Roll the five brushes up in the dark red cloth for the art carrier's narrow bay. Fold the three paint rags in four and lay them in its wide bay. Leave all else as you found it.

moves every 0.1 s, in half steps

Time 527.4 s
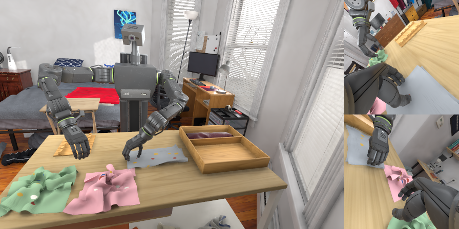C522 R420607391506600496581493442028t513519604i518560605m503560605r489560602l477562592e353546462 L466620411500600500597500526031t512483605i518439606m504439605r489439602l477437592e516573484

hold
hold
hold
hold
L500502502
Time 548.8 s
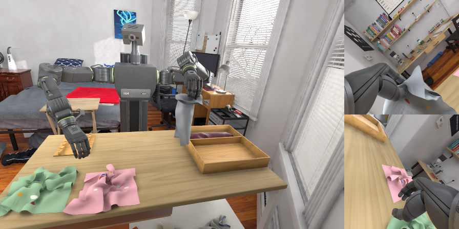C522 R420606391506600496581493442028t513519604i518560605m503560605r489560602l477562592e353545461 L522546412507593464483537591000t513468604i518455606m505456605r489460603l477460592e554543509

R501466504e504470497 L501500504e505484503
R501458504e504462497 Le505480503
R501452504e504456497 Le505476503
R498448502e504452497 Le505474503
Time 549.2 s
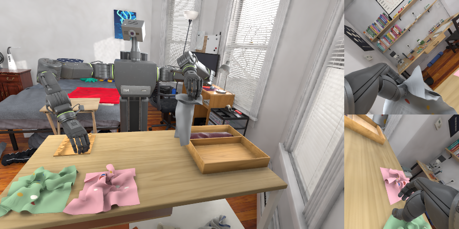C522 R420600391506600496581493442028t513519604i518560605m503560605r489560602l477562592e353539462 L522546412507593464482537591000t513468604i518455606m505456605r489460603l477460592e555540510

R500446502e504448497 Le505472505
R500444502e504448497 Le505470505
R500446502e506448497 Le505472503
R500448502e504452497 Le503472504
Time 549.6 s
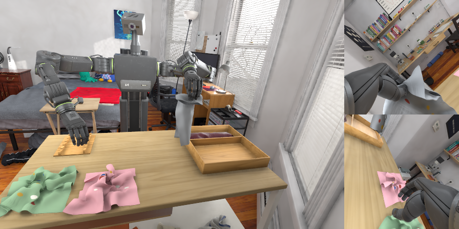C522 R420591391506600496581493442028t513519604i518560605m503560605r489560602l477562592e353530461 L522546412507593463482537591000t513468604i518455606m505456605r489460603l477460592e556535511

R498454502e504458497 Le502476502
R500458502e504462497 L498496502e502478500
R499466504e504468497 Le502482498
R501472504e506474497
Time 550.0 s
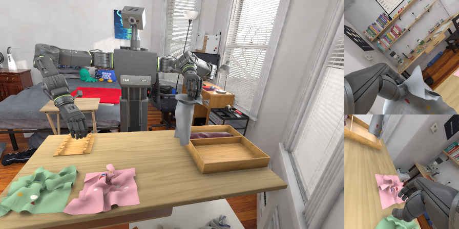C522 R420584391506600496581493442028t513519604i518560605m503560605r489560602l477562592e353523461 L522546412507593464482537591000t513468604i518455606m505456605r489460603l477460592e556531512

R501482504
hold
R500494502
hold
hold
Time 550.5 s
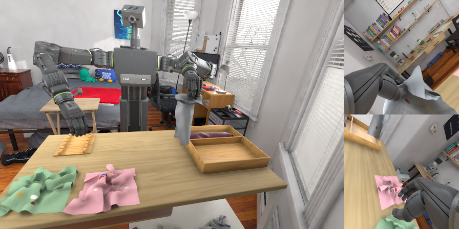C522 R420582391506600496581493442028t513519604i518560605m503560605r489560602l477562592e353521461 L522546412507593464482537591000t513468604i518455606m505456605r489460603l477460592e556530512

hold
L503498504502498502500
L505496503509498502500
L509496502515498503500
L513494504521498504500
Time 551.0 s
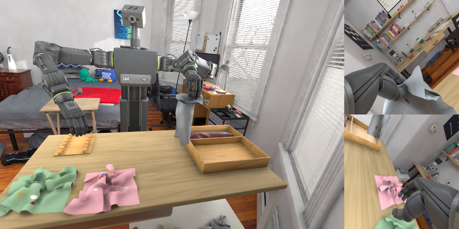C522 R420582391506600496581493442028t513519604i518560605m503560605r489560602l477562592e353521462 L523546412506594467481533592000t513468604i518455606m505456605r489460603l477460592e556529511

L519494503527496505500
L521494502532496506500
L521496502534496506500e479464475
L519494505534496506500e480454479
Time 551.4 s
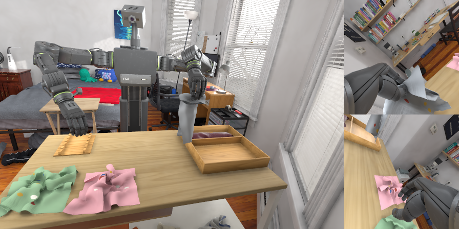C522 R420582391506600496581493442028t513519604i518560605m503560605r489560602l477562592e353521462 L526546413503599483479517596000t513468604i518455606m505456605r489460603l477460592e554526508

L519494505534496506500e478454480
L521494504532494508500e476454478
L521496504534494508500e468456471
L523496504534496508500e464456468
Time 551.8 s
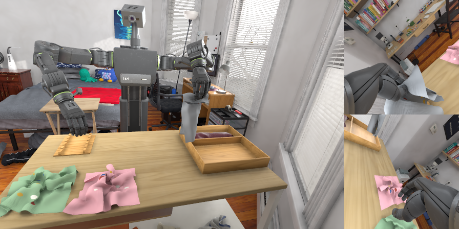C522 R420582391506600496581493442028t513519604i518560605m503560605r489560602l477562592e353520461 L529545414499600502476498597000t513469604i518455606m505456605r489460603l477460592e550518505

L521496504534496508500e459460465
L519496505532496508500e460468469
L515496503525496505500e462472472
L511496504517498505500e469476475
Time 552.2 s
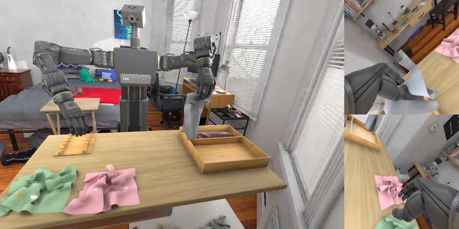C522 R420582391506600496581493442028t513519604i518560605m503560605r489560602l477562592e353520461 L532545414494598521475479594000t513469604i518455606m505456605r489460603l477460592e545512501

L507496503511500502500
L505498503504500501500
hold
hold
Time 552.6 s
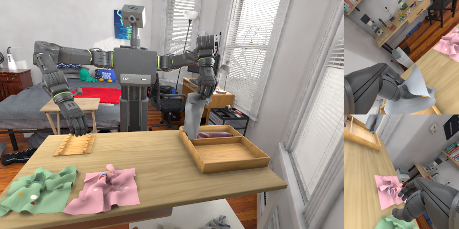C522 R420582391506600496581493442028t513519604i518560605m503560605r489560602l477562592e353520462 L533545415493597525475474593000t513469604i518455606m505456605r489460603l477460592e542510499

hold
hold
hold
hold
hold
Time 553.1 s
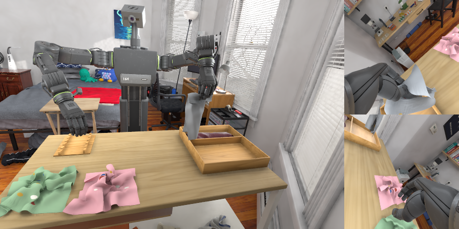C522 R420582391506600496581493442028t513519604i518560605m503560605r489560602l477562592e353520462 L533545415493597525475474593000t513469604i518455606m505456605r489460603l477460592e543510499

hold
hold
hold
hold
L501498506498504498500
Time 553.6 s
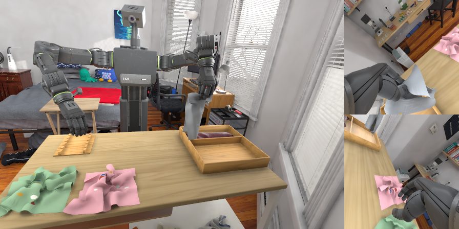C522 R420582391506600496581493442028t513519604i518560605m503560605r489560602l477562592e353520462 L533545415493597525475474593000t513469604i518455606m505456605r489460603l477460592e543510499

L505498507496508499500
L510498510489516496500e517490517
L516498511485524497500e526488528
L521498514481530495500
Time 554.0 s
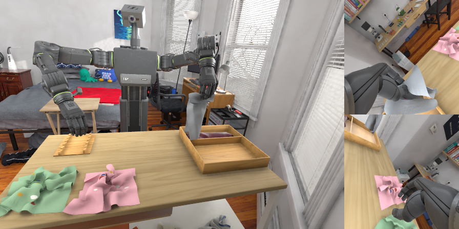C522 R420582391506600496581493442028t513519604i518560605m503560605r489560602l477562592e353520462 L535545415498598519483480597000t513469604i518455606m505456605r489460603l477460592e545509502

L525498516479534496500
L528498517479536496500
L527498515479538496500
L525498516481538497500
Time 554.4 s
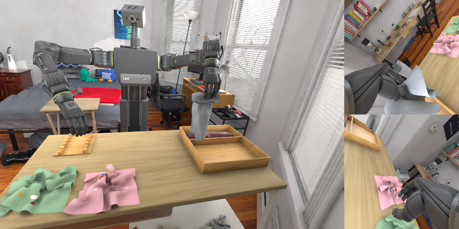C522 R420582391506600496581493442028t513519604i518560605m503560605r489560602l477562592e353520461 L539545417503600507503492600000t513468604i518455606m505456605r489460603l477460592e552511509

L525500514483536497500
L523500514486536499500
L525500512487538498500
L525498512487540498500
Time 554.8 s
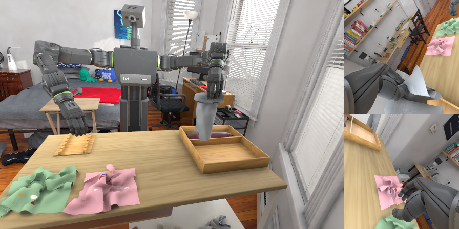C522 R420582391506600496581493442028t513519604i518560605m503560605r489560602l477562592e353520461 L544545419505600498524500597000t514468604i518455606m505456605r489460603l477460592e557514514

L525498512487540498500
L523498512490536500500
L521500512492532499500
L514498510494526499500
